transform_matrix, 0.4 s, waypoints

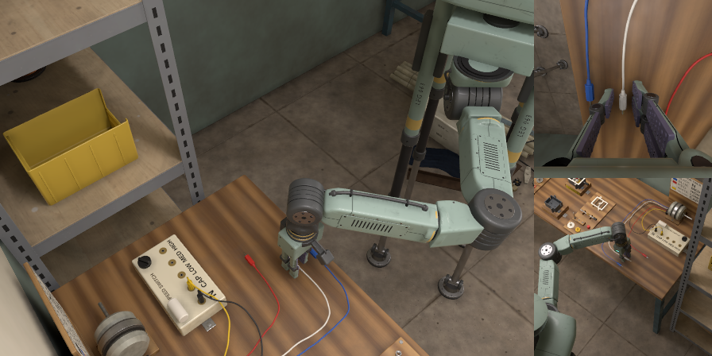R 730 -210 20, -3 -9 -100, 94 -33 0, 28. Camera 1270 64 1042, -54 -34 -77, -49 87 -4
matrix: 0.326 0.945 -0.030 0.730 0.941 -0.328 -0.086 -0.210 -0.091 0.000 -0.996 0.020; gripper: 0.028

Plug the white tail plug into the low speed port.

matrix: 0.334 0.942 -0.031 0.730 0.938 -0.336 -0.085 -0.210 -0.090 -0.001 -0.996 0.021; gripper: 0.000
